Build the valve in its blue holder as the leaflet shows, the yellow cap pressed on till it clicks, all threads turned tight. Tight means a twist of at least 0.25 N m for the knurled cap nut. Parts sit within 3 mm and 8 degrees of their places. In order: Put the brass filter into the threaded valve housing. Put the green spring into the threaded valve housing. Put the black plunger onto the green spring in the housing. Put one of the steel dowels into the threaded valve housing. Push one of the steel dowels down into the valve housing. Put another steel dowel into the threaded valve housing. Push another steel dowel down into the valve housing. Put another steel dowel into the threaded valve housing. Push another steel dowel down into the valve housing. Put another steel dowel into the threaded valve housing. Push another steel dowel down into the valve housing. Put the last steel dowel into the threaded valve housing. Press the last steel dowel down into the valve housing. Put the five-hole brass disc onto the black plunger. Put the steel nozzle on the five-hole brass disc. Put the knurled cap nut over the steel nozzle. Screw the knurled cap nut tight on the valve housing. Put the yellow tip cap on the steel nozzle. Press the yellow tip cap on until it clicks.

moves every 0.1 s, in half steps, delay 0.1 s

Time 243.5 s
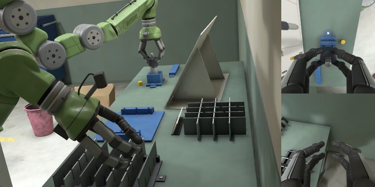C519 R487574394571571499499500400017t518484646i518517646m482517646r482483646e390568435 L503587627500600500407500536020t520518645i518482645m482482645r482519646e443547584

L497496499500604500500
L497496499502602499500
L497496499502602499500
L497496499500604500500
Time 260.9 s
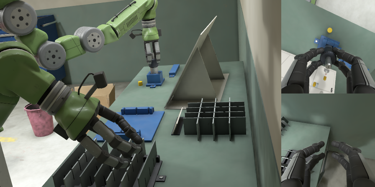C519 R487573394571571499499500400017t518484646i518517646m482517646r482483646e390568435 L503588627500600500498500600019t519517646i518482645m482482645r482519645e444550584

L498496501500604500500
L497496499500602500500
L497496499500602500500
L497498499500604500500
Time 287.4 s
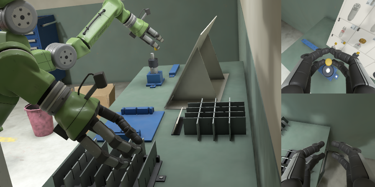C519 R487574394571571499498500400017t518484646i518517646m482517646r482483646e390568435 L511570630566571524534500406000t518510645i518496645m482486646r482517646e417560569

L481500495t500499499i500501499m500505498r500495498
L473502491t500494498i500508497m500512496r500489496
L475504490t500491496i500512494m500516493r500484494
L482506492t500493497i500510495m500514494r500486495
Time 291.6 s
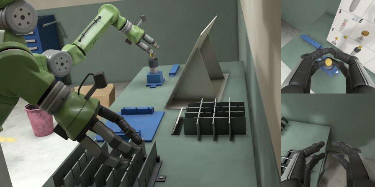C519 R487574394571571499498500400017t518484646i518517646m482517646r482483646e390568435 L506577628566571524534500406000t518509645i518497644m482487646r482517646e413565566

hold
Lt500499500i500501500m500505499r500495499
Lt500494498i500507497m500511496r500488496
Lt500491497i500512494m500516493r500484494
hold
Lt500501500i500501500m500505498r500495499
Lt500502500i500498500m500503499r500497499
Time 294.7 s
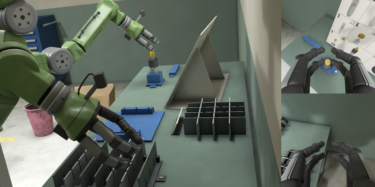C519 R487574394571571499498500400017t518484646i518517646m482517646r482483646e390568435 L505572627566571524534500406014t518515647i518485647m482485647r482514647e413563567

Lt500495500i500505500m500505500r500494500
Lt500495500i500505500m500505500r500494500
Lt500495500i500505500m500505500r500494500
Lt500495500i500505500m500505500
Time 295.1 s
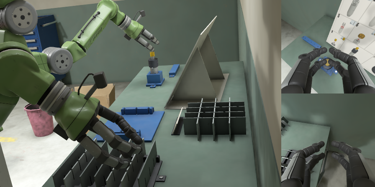C519 R487574394571571499499500400017t518484646i518517646m482517646r482483646e390568435 L505572627566571524534500406002t518508647i518490647m482490647r482507647e413563567

L498502501i500505500m500505500
L498506501t500491496i500513494m500514494r500486493
L498508501t500486492i500521489m500521489r500479488
L497512499t500493497i500509496m500509496r500490496
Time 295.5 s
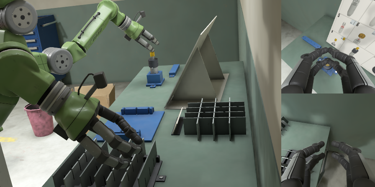C519 R487574394571571499498500400017t518484646i518517646m482517646r482483646e390568435 L506572628566571524534500406000t518505647i518494647m482494647r482505647e413563566

L498520501t500496499i500505498m500506498r500494498
L498526501t500497499m500505498r500495498
L498530501t500497498i500505498m500504498
L501532502i500505498r500496498
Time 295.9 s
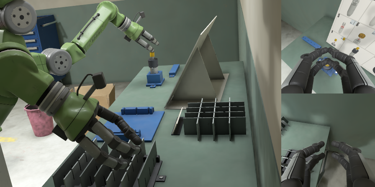C519 R487574394571571499498500400017t518484646i518517646m482517646r482483646e390568435 L505573627567570525534501406000t518505647i518493647m482494646r482505647e413564566

Lm500504498
Lr500497498e505536507
L499530503i500504498m500504499
Lm500503499
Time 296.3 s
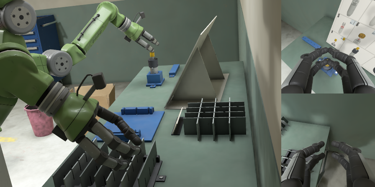C519 R487574393571571499499500400017t518484646i518517646m482517646r482483646e390568435 L506573627567569525534501406000t518506646i518493647m482493645r482505645e413565566

L499532503t500497498r500497499
L497536503r500497499
L497542503
L497548503r500498500
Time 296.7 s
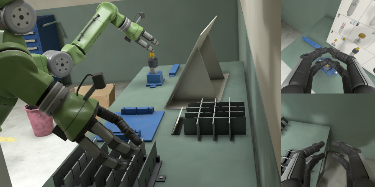C519 R487574393571571499498500400017t518484646i518517646m482517646r482483646e390568435 L505573627568569525534501406000t518506646i518493646m482493645r482505645e413566567

L498554505t500497499m500502500r500498500
L498556505
L498558505m500502500
Lr500499500
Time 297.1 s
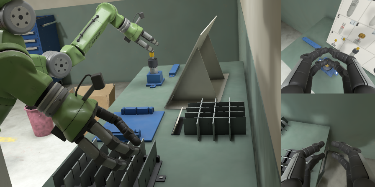C519 R487574393571571499498500400017t518484646i518517646m482517646r482483646e390568435 L505573627569568525534501406000t518506646i518493646m482492644r482505644e413567566

L500558504
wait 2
L499546503
L499532503t500498498i500503498
L501518502
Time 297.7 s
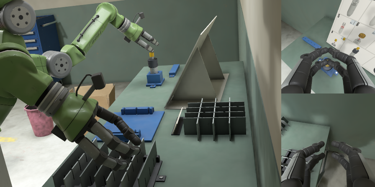C519 R487574393571571499499500400017t518484646i518517646m482517646r482483646e390568435 L505573627568569525534501406000t518506646i518493646m482493644r482505644e413566566

L501504502m500501500
L498488501m500501500r500499500
L498476501t500497499
L497478499
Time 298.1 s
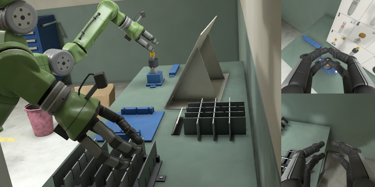C519 R488574394571571499498500400017t518484646i518517646m482517646r482483646e390568435 L506572628566571524534500406000t518506645i518493646m482492645r482506645e414565567

hold
L497498499t500501501i500500501m500496502r500504502
hold
hold
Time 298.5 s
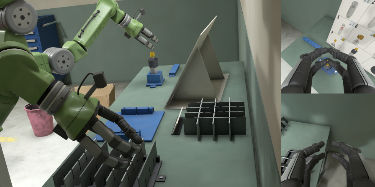C519 R487573394571571499498500400017t518484646i518517646m482517646r482483646e390568435 L505570627566571524534500406000t518507646i518492646m482491646r482507646e414563567

Lt500499500i500501500m500500501r500500501
Li500502500m500502500r500498500
Lt500498500m500503500r500497500
L498500501m500504500
Lm500504500r500498500
Lt500493496i500511494m500509495r500490495
Lt500479487i500531480m500528481r500471481
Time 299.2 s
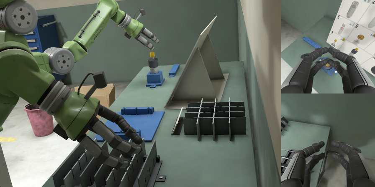C519 R487573394571571499498500400017t518484646i518517646m482517646r482483646e390568435 L506570628566571524534500406000t518506647i518493647m482493647r482506647e414563568

L494488502t500475484i500537474m500533476r500465475
L485470506t500482489i500527483m500524485r500475484
L473452514t500490495i500517491m500514493r500485492
L461438526t500497498i500507497m500503498r500495497
L464448523t500500499i500502499m500499500r500500499
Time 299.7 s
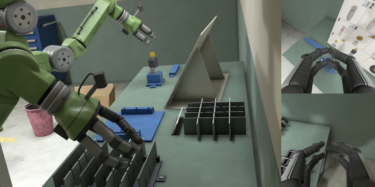C519 R487573394571571499499500400017t518484646i518517646m482517646r482483646e390568435 L503564629566571524534500406000t518505646i518495646m482495645r482505645e414561569

L480474510t500500499
L494492502
hold
hold
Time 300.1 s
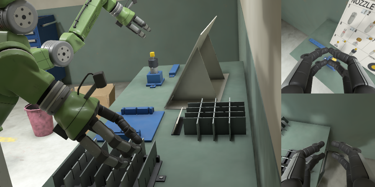C519 R487573394571571499498500400017t518484646i518517646m482517646r482483646e390568435 L498557633566571524534500406000t518507646i518494646m482492645r482506645e414557571

L488486507t500501500i500500499m500499500r500501500e500498506
L477472513t500512501i500487501m500488501r500512502e501496515
L482478509t500524501i500474502m500476502r500525502e502496512
Lt500525500i500472501m500475501r500527501e501498504
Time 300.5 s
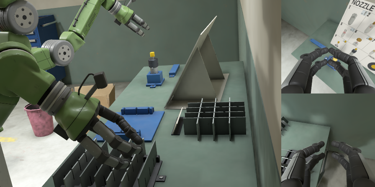C519 R487574394571571499499500400017t518484646i518517646m482517646r482483646e390568435 L496555634566571524534500406002t518510646i518492646m482490646r482509645e414557573

Li500481500r500518500
hold
L497498499t500501501i500498500m500498500
Lt500499501
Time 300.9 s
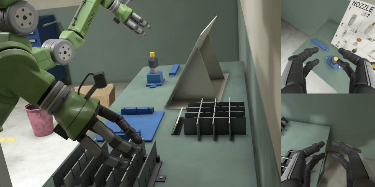C519 R487573394571571499498500400017t518484646i518517646m482517646r482483646e390568435 L496554634566571524534500406053t518535646i518466647m482466647r482534647e414556573

Lt500499500
Lr500499500
Lt500499500
Li500501499m500501500
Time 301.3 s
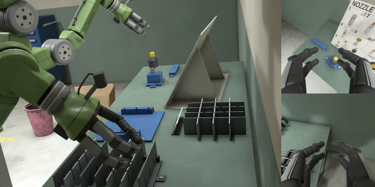C519 R487573394571571499498500400017t518484646i518517646m482517646r482483646e390568435 L496554634566571524534500406052t518534646i518466647m482466647r482534647e414556573

hold
hold
hold
hold
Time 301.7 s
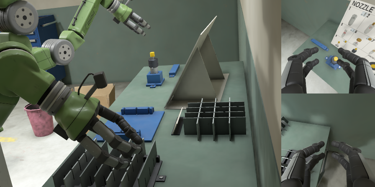C519 R487574394571571499498500400017t518484646i518517646m482517646r482483646e390568435 L496554634566571524534500406051t518533647i518467647m482467647r482534647e414556573

done
